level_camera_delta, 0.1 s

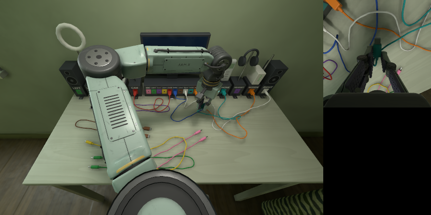R 195 493 428, 3 100 3, 76 -1 -65, 16. Base. Head 0 50. Camera 580, 0 76 65, 100 0 0

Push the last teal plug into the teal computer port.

R488499533501457500495 B500500500
